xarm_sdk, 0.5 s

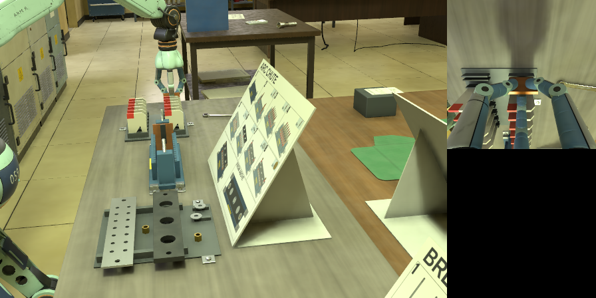R 490 409 75, 1 0 -100, 86 -51 1, 17, tips 0 -16 146, 14 8 146, -15 9 146. Base. Camera 448 -1238 530, 12 92 -37, 99 -14 -3
arm.set_servo_cartesian([490.2, 409.3, 74.8, 179.6, 0.0, 59.6])
arm.set_gripper_position(101)
arm.move_thumb(0.0, -15.7, 146.5)
arm.move_index(14.4, 8.1, 146.5)
arm.move_middle(-14.6, 8.6, 146.4)
base.move(0.0, 0.0, 0.0)

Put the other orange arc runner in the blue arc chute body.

arm.set_servo_cartesian([489.9, 405.5, 73.7, 179.7, -0.1, 59.7])
arm.set_gripper_position(0)
arm.move_thumb(0.0, -6.2, 146.4)
arm.move_index(8.0, 4.1, 146.9)
arm.move_middle(-16.0, 9.0, 146.2)
